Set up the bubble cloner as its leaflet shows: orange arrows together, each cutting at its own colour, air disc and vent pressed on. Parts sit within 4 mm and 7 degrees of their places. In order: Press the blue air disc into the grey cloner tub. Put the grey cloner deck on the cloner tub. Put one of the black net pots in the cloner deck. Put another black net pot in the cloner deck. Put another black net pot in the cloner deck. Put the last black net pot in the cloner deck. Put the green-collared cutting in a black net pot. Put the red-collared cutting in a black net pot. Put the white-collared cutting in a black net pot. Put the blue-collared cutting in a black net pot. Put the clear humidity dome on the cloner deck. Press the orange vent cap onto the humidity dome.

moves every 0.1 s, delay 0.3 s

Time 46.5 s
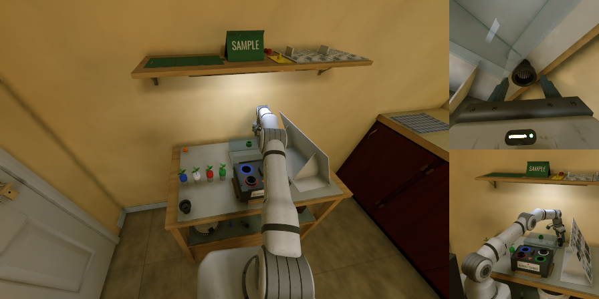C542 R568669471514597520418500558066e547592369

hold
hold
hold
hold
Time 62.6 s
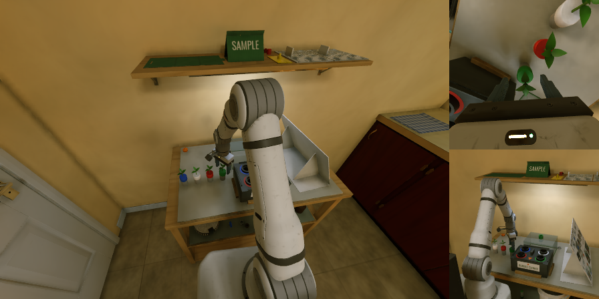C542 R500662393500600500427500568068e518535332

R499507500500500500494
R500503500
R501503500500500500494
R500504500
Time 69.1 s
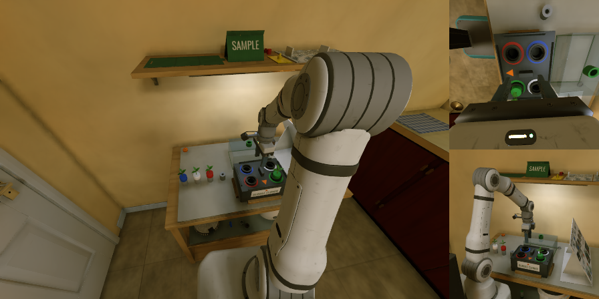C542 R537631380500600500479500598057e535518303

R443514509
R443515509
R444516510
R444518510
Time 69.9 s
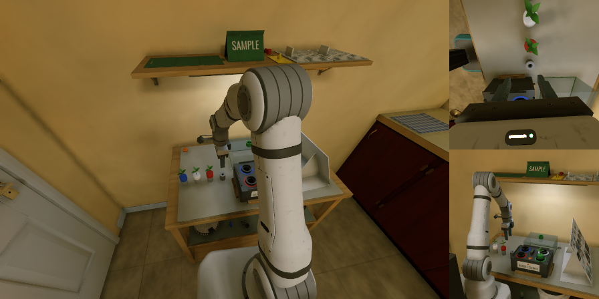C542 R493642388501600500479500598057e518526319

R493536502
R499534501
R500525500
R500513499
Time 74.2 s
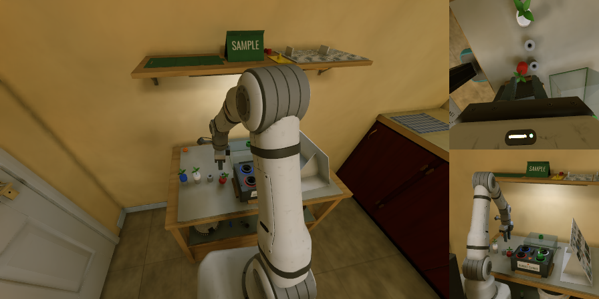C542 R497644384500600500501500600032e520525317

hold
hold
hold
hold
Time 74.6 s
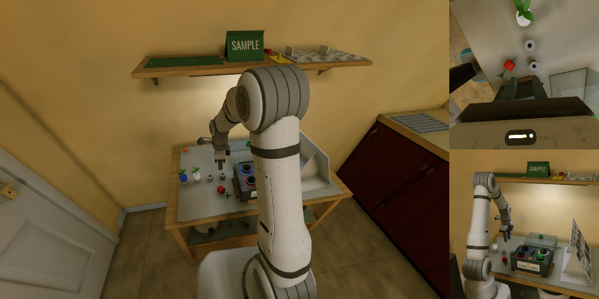C542 R497644384500600500501500600032e520525317

hold
hold
hold
hold
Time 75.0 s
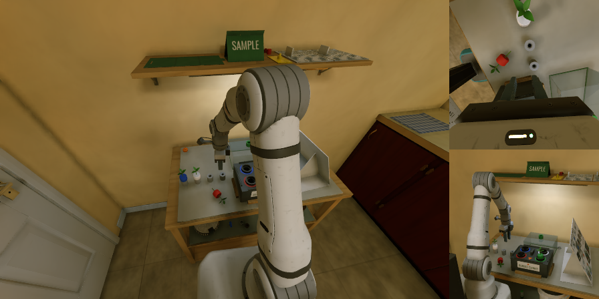C542 R497644384500600500501500600032e520525317

hold
hold
hold
hold
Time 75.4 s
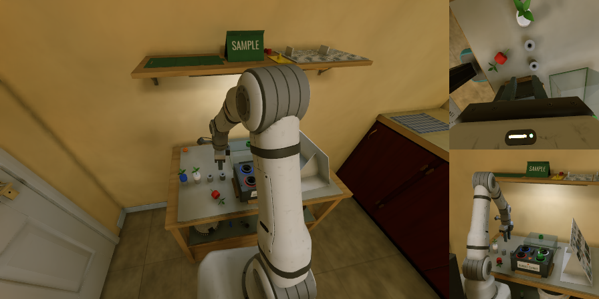C542 R497644384500600500501500600032e520525317

hold
hold
hold
hold
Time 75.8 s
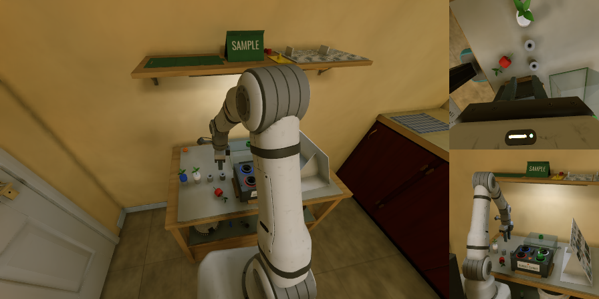C542 R497644384500600500501500600032e520525317

hold
hold
hold
hold
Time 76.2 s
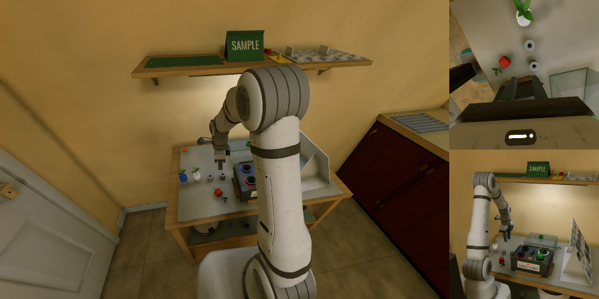C542 R497644384500600500501500600032e520525317

hold
hold
R500494499500492500524
R500489498500484499500
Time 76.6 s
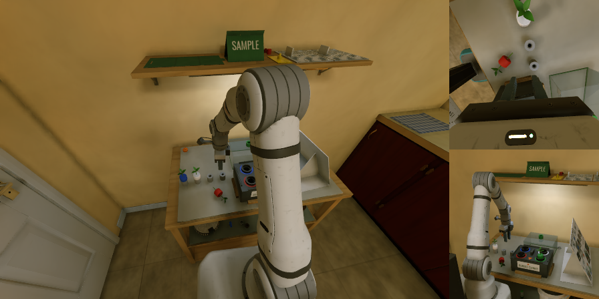C542 R497644384500600500501500600032e520525317

R500486496501479499500
R500488494500479499500
R500492491500479499500
R500496489500479499500
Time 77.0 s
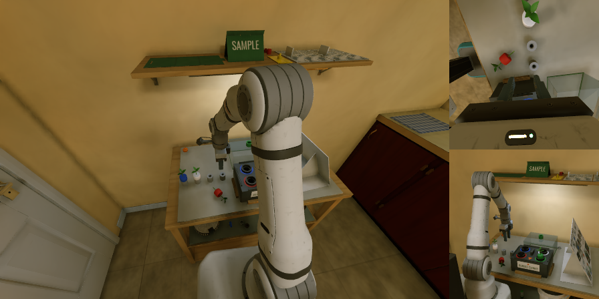C542 R497641383501600500484500599049e520524314

R499500487500479499500
R499503488500480500500
R499506488500480500500
R500507489501480499500
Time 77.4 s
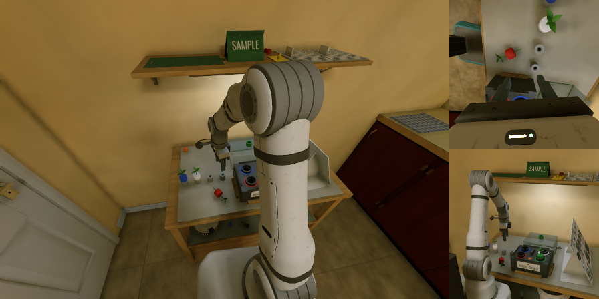C542 R497639379502600501456500590056e521522310

R500508489501479499500
R499509490500479499500
R499510491500479500500
R499510491500479500500
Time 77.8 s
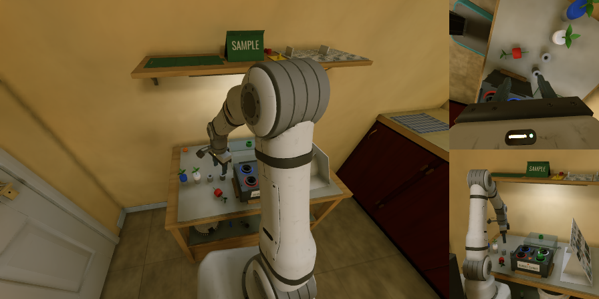C542 R497641375502600502432500574056e521521308

R500510492501480500500
R500510492501480499500
R500511493501480499500
R499511493500479499500
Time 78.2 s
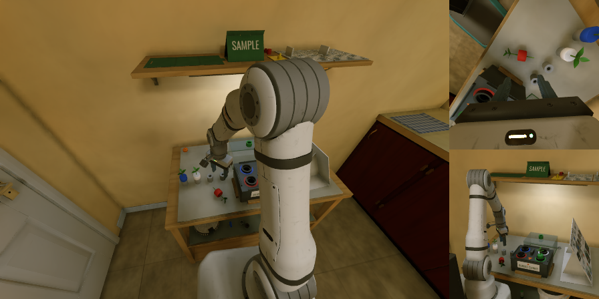C542 R497645371501600503414499551056e520521308

R499511493500479500500
R499511494501479500500
R500512494501480500500
R500512494501480500500
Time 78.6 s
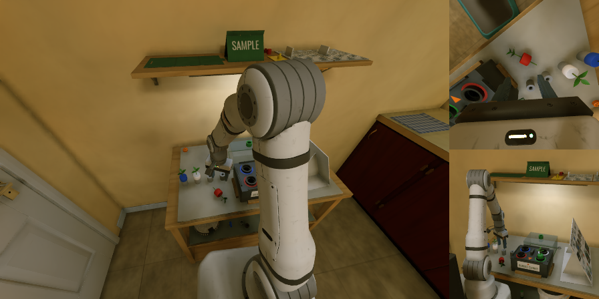C542 R496650368501600504403500524056e519522309

R499512495500479500500
R499512495500479499500
R499513496501479499500
R500513496501480500500
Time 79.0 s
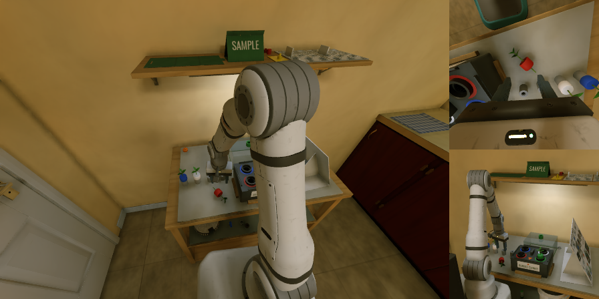C542 R496655366499600505400500492056e518522311

R500512496501480500500
R500512497501480500500
R499513498501479500500
R499513498500479500500
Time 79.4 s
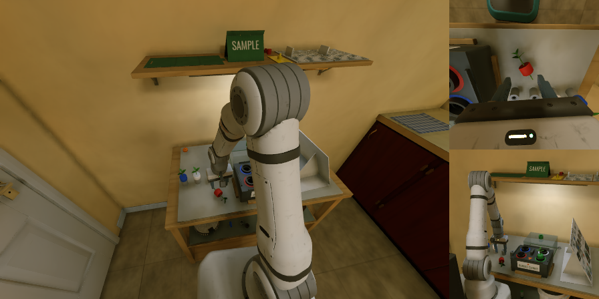C542 R496661364498600506407500464056e517524313

R500513498500479500500
R500512499500481500500
R500508500501488501500
R500503500500495500500
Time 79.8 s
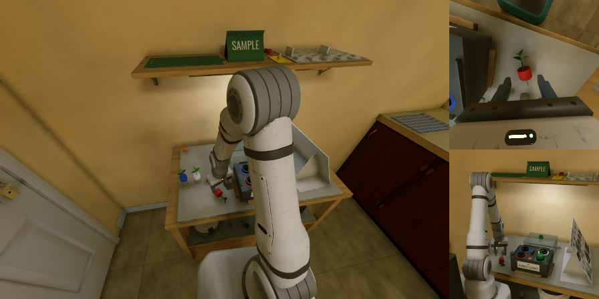C542 R496665364496600505419500442056e516526317

R500500499500499500500
hold
R500500500
hold
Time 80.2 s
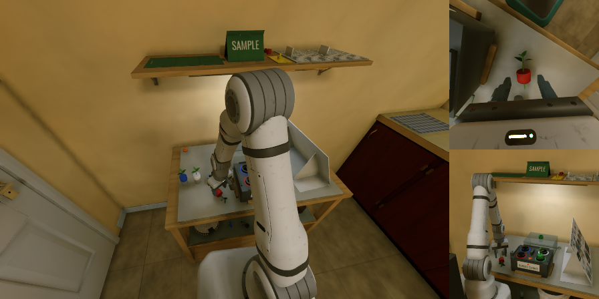C542 R496667364495600505426500433056e515527319

R500504501500501500500
R500511501500503500500
R500519502500503500500
R500524502500502500500
R500523501
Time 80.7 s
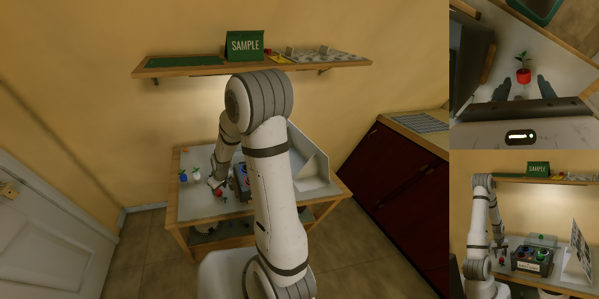C542 R496669364495600505425500434056e515528321

R500518500
R500511500
hold
R500501500
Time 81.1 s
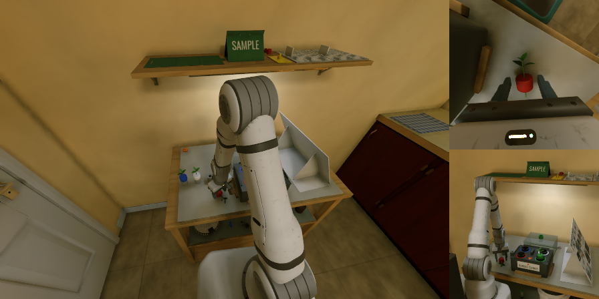C542 R496678364496600505423500436056e512533327

hold
hold
R500500500500501500476
hold
hold
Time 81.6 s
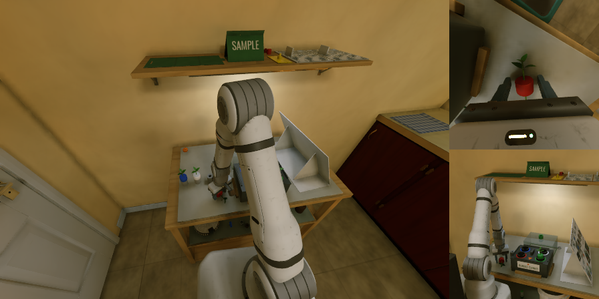C542 R496679364496600506423500436056e511534329

hold
hold
hold
hold
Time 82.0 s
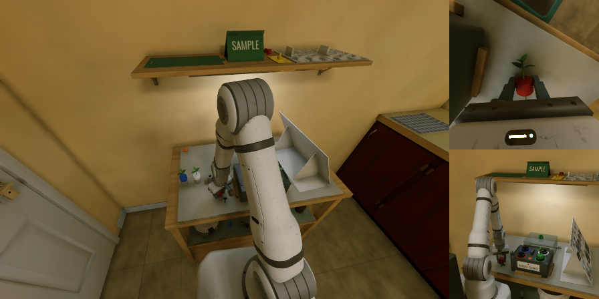C542 R496679364496600506423500436036e511534329

hold
R500488500
R500476500499499500500
R502469498496496497500
R503471497493493493500
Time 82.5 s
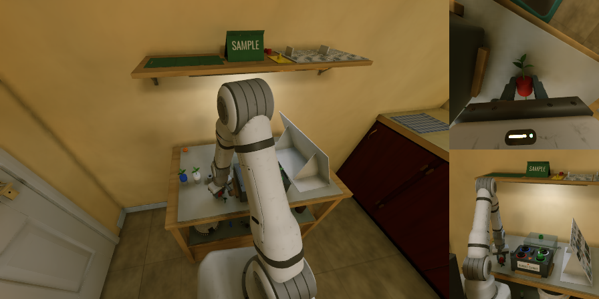C542 R496678364496600505423500436033e512533327

R505473498490491490500
R507474498489490488500
R509474498489489488500
R510474499489489487500
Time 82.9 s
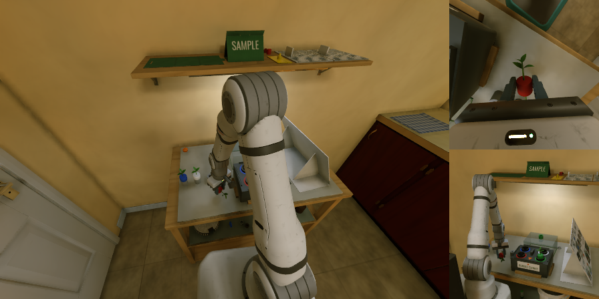C542 R497666364503600497428500430033e514528320

R512474499490489487500
R513475499490489486500
R514475499491489486500
R514475501491489485500
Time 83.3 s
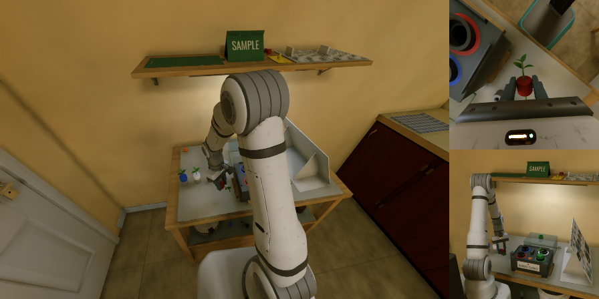C542 R501656363521596484440500420033e513527318

R516474501492489485500
R517475501493489485500
R517475501494490485500
R518476502494490484500
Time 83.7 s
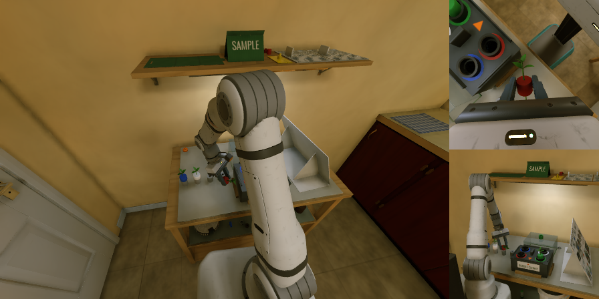C542 R506646363542588477453500412033e511528318

R519477502494489484500
R520477503495489484500
R521477503495489484500
R521479504496489483500
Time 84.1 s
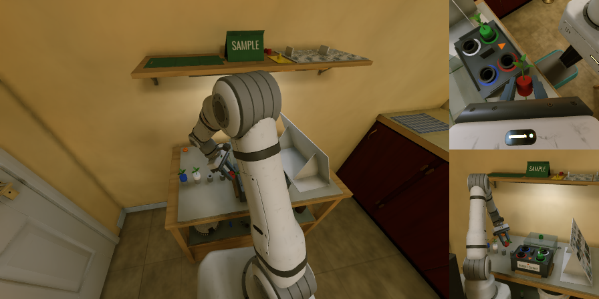C542 R514636364563575478467500406033e509528317

R523481504497489483500
R524483504498489483500
R526487504498489483500
R526494505498489483500
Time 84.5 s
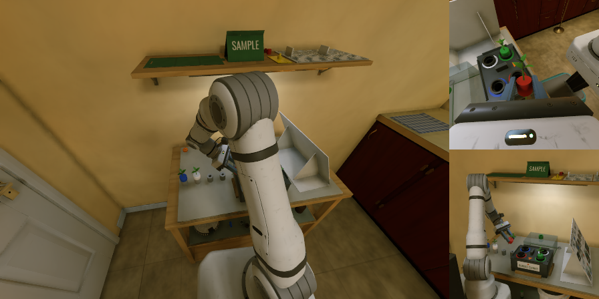C542 R522627365581557485481500402033e508528317

R523503506499489483500
R518511505500489484500
R513517504501489484500
R508520504501489484500
